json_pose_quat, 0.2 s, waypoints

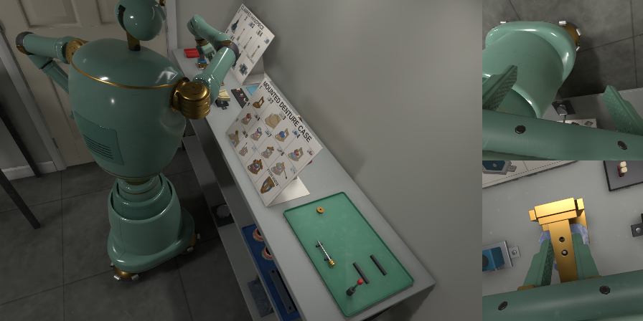R 614 -9 965, 29 -26 -92, -67 -75 0, 25. L 113 339 650, -8 -26 -96, 96 24 -15, 110. Base. Camera -614 -695 1744, 65 23 -72, 45 -89 11
{"right": {"position": [0.614, -0.009, 0.965], "rotation": [0.071, 0.915, -0.350, 0.186], "gripper": 0.025}, "left": {"position": [0.113, 0.339, 0.650], "rotation": [0.047, 0.604, 0.785, -0.129], "gripper": 0.110}, "base": [0.000, 0.000, 0.000]}

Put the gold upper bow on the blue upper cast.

{"right": {"position": [0.613, -0.008, 0.961], "gripper": 0.000}}
